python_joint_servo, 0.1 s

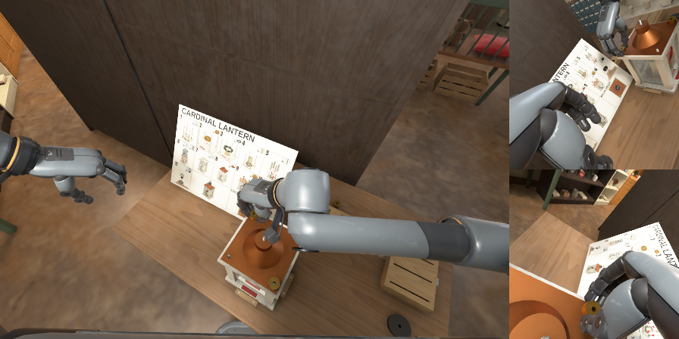R joints 36 53 -71 136 26 -61 43, 391 7 1065, -1 0 -100, 65 76 -1, 16, tips 17 29 123, 25 61 124, 6 62 124, -13 41 57. L joints 94 124 -122 120 -47 46 104, 385 329 1168, -1 1 -100, -50 87 1, 45, tips 17 -16 123, 26 -77 125, 6 -77 125, -13 -40 66. Torso joints 853. Base. Head 1 53. Camera 124 1 1600, 60 1 -80, 2 -100 0
right.servo_j([0.632, 0.922, -1.241, 2.371, 0.451, -1.062, 0.750])
right.gripper.move(0.016)
right.move_thumb(0.017, 0.029, 0.123)
right.move_index(0.025, 0.061, 0.124)
right.move_middle(0.006, 0.062, 0.124)
right.move_ring(-0.013, 0.041, 0.057)
left.servo_j([1.638, 2.161, -2.124, 2.093, -0.815, 0.797, 1.818])
left.gripper.move(0.045)
left.move_thumb(0.017, -0.016, 0.123)
left.move_index(0.026, -0.077, 0.125)
left.move_middle(0.006, -0.077, 0.125)
left.move_ring(-0.013, -0.040, 0.066)
torso.move(0.853)
base.move(0.000, 0.000, 0.000)
head.move(0.016, 0.921)

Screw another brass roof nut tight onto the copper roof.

right.servo_j([0.522, 0.742, -1.245, 2.344, 0.138, -1.418, 1.158])
right.gripper.move(0.001)
right.move_thumb(0.018, 0.043, 0.120)
right.move_index(0.024, 0.054, 0.122)
right.move_middle(0.006, 0.055, 0.122)
right.move_ring(-0.013, 0.042, 0.057)
left.servo_j([1.638, 2.159, -2.124, 2.092, -0.815, 0.796, 1.819])
left.move_index(0.027, -0.077, 0.125)
